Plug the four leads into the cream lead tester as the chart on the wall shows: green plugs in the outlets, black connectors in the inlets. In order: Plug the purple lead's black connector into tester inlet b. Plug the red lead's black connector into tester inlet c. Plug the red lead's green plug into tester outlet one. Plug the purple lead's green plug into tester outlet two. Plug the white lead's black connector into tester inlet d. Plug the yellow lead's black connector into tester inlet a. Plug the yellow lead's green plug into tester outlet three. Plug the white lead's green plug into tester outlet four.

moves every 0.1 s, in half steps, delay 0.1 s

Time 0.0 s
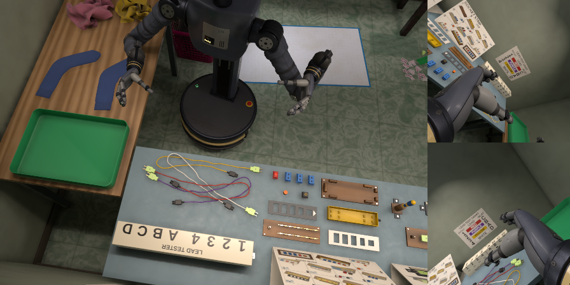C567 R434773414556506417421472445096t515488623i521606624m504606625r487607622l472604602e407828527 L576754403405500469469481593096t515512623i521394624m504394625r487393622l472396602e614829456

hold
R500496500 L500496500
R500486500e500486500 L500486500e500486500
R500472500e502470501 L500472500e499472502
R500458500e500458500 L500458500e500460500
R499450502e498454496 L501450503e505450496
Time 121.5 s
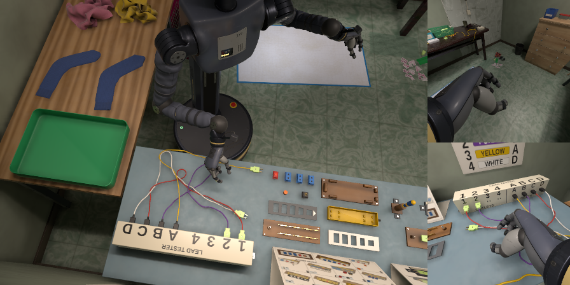C567 R523819348548577458434500425022t515521624i515573625m506544574r490540565l479539559e454813427 L670785481548578460436500423021t515478624i516427626m507457574r490459566l478461560e601794540

R557510548501464498500
R557510548501464498500
R559512549500464500500
R560516548500464500500e493498493
R555516544500466500500e493496488
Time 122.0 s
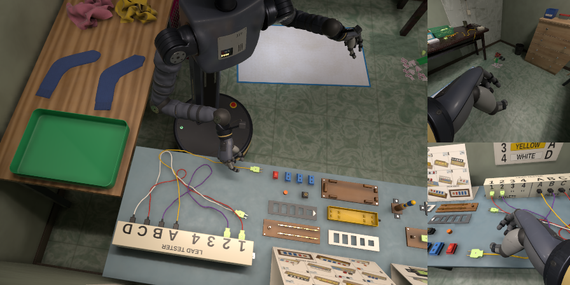C567 R540822362559577476462500407022t515521624i515573625m506544574r490540565l479539559e451812428 L670785481548578460436500423021t515478624i516427626m507457574r490459566l478461560e601793540

R549514538501470498500e496496488
R536510530501478498500e498498492
R521508518500486500500
R511504509
hold
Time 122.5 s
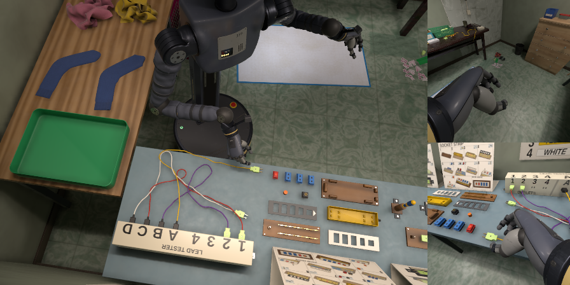C567 R550825370563577488482500402022t515521624i515573625m506544574r490540565l479539559e450812426 L670785481548578460436500423021t515478624i516427626m507457574r490459566l478461560e601794540

hold
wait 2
R503508492t500501500
R507518485t500507499i500494499m500500499l500500499
R512530477t500503500i500498500m500500501l499500500
R513538473t500505499i500495499m500500499l500501500
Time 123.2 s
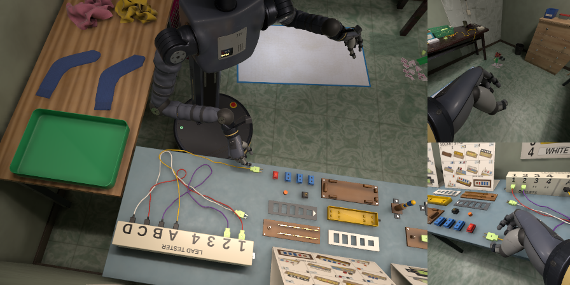C567 R551827369563577489482500402020t515523624i515572625m506544574r490540565l479539559e451812425 L670785481548578460436500423021t515478624i516427626m507457574r490459566l478461560e601794540

R512546474t501512497i501488497m500500497r500500498l500501498
R509548482t500501500i500499500m500501500r500500501l501500500e503500495
R505544489t501507499i501494499m500500499r500500499l500500499
R500538496t499493502i499506502m500500502r500500502l500500501
R500528500501500498500l500500501
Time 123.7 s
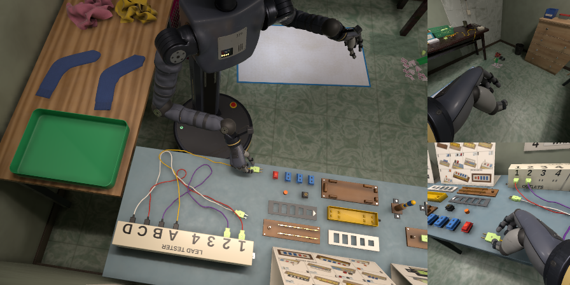C567 R554839363563577488482500402009t515530623i516565624m506544573r491540565l479539559e453812424 L670785481548578460436500423021t515478624i516427626m507457574r490459566l478461560e601794540

R500516500
R500506500
hold
hold
Rt501505500i500496500
Rt501506500
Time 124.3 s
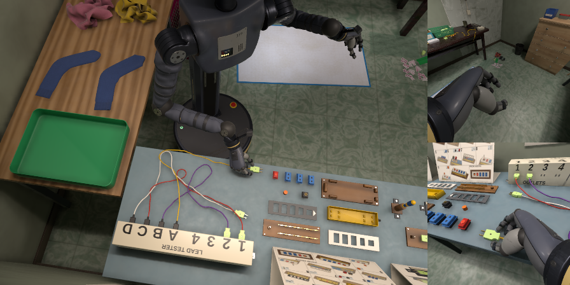C567 R554843363564576489482501402016t514525624i515569625m506544574r490540566l479539560e453812425 L670785481548578460436500423021t515478624i516427626m507457574r490459566l478461560e601794540

Ri500495500
Rt500505500i500495500
Rt500504500i500495500
Rt499504500i500495500
Rt500502499i500497499r500500499
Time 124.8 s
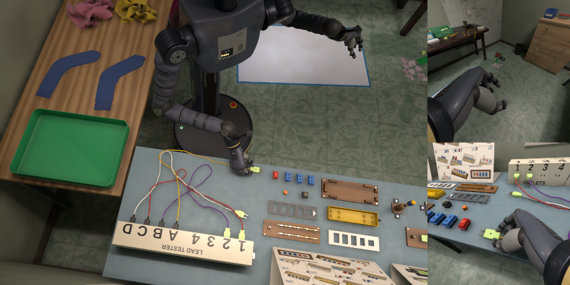C567 R554843363564576489482501402006t515532625i515563626m506544574r490540566l479539560e453812425 L670785481548578460436500423021t515478624i516427626m507457574r490459566l478461560e601794540

Rt500507498i501493498m500500499r500500498l500500499
R500502500t501511496i502489496m500500497r500500497l500500497
Rt501512496i502489496r500500497l501500497
Rt501513496i502488496m500500497r500500497
Rm500500497r500500497l501501498
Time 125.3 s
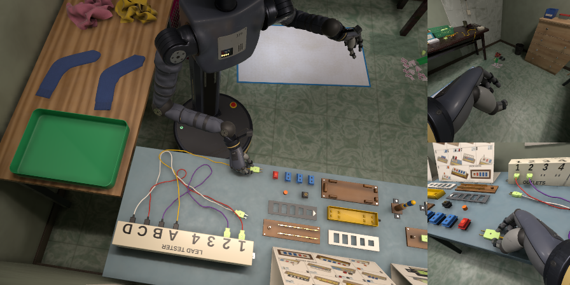C567 R554843363564576489482501402004t515533624i516561625m507544571r491540563l479539557e453812425 L670785481548578460436500423021t515478624i516427626m507457574r490459566l478461560e601794540

Rm500500497r499500497l500500498
Rm500500497r499500497l500500498
Rm500500497r500500497l500500498
R500498500
R500484500m500500497r500501498l500501498
R498464499
R494436494500504500500
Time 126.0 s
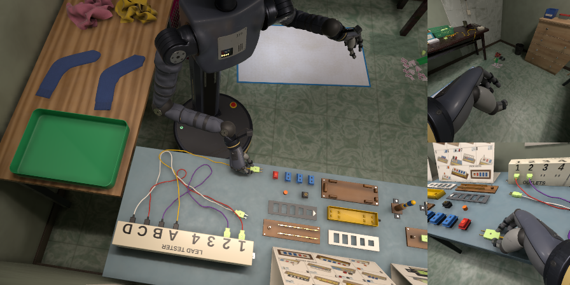C567 R554842363564576489482501402004t515533624i516561625m507544566r490540558l479540553e453812425 L670785481548578460436500423021t515478624i516427626m507457574r490459566l478461560e601794540

R490414489500510500500m500501498r500501499l500501499e512498481
R484410480500520500500e521500482
R476422471500528500500
R471452463500534500500r499501499
R468482458500536500500
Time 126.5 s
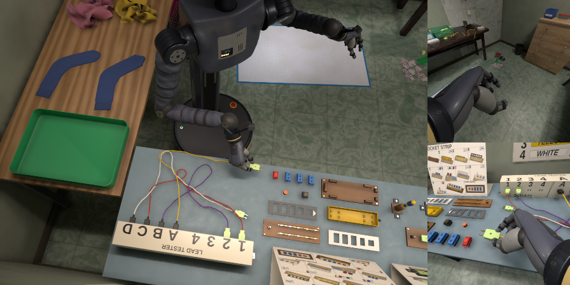C567 R550822358562576480469501405005t515533624i516561625m507545563r490542557l478542551e458812422 L670785481548578460436500423021t515478624i516427626m507457574r490459566l478461560e601793540

R466500460500538500500
R466504460500538500500e521500490
R466506460500538500500e513496473
R468506458500540500500e518496476
R469508459500540500500e518492471
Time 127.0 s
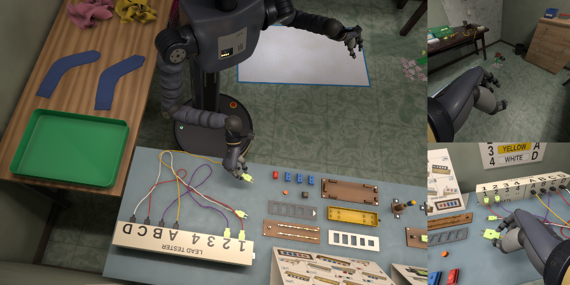C567 R541820347552576461439501421005t515533624i516561625m507545563r490542556l478542551e464813420 L670785481548578460436500423021t515478624i516427626m507457574r490459566l478461560e601794540

R469506459500538500500e519492470
R468504458500538500500e526494478
R468506458501538498500e535496487
R468506458500538500500e537494486
R469506459500538500500e540494483
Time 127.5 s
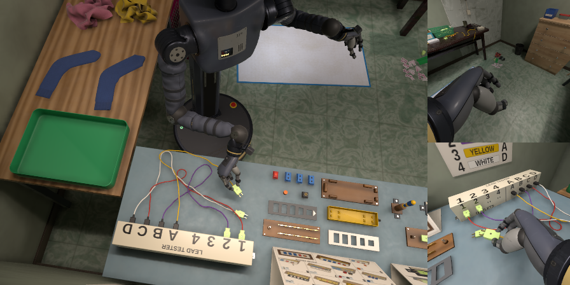C567 R531822335535576445415502448005t515533624i516561625m507545563r490542556l478542551e471811414 L670785481548578460436500423021t515478624i516427626m507457574r490459566l478461560e601793540

R468506458500538500500
R469506456500538500500
R469504456500540500500
R469506459500540500500t502512497r500501499
R470506457500538500500
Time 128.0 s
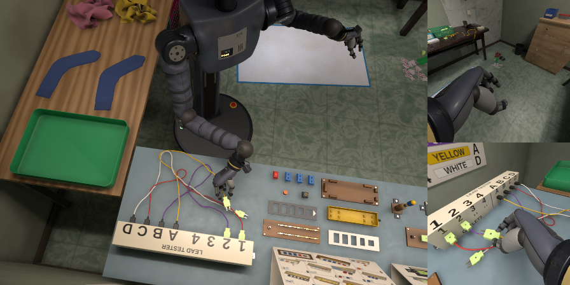C567 R522823323514576436402502481005t515533624i516561625m507545563r490542556l478542551e481809409 L670785481548578460436500423021t515478624i516427626m507457574r490459566l478461560e602794540

R469508456500536500500
R471518456501534498500
R474530455501530498500
R484536454500516500500
R492534457
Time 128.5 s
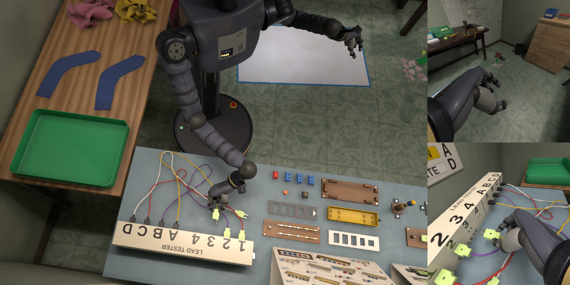C567 R513828311493576436401503514005t516533624i516561625m507545563r490543556l478542551e491802400 L670785481548578460436500423021t515478624i516427626m507457574r490459566l478461560e602794540

R493520467500500500500
R495506478
R498500489
R500498496
hold
